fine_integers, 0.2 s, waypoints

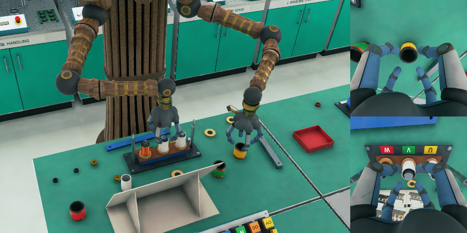R 609 -28 147, 0 0 -100, 64 77 0, 61, tips 0 -40 178, 40 0 179, 0 40 179, -40 0 179. L 694 350 99, 0 0 -100, -97 26 0, 74, tips 0 47 179, 47 0 179, 0 -47 179, -47 0 179. Base. Camera 1941 -467 1478, -71 26 -65, 30 95 6
60892,-2772,14720,10670,29533,12,6060,0,-3985,17837,3979,7,17890,3,4035,17902,-3996,29,17888,69406,34992,9864,-19138,24880,-31,7439,0,4681,17900,4690,39,17910,-1,-4718,17899,-4709,2,17917,0,0,0

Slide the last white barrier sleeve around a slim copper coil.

61894,-3312,16948,10671,29550,-3,6055,0,-3995,17836,4016,-5,17902,3,4020,17907,-4034,29,17901,69423,35000,9882,-19138,24878,-33,7445,0,4690,17898,4701,39,17904,-1,-4729,17893,-4719,2,17911,0,-1,4
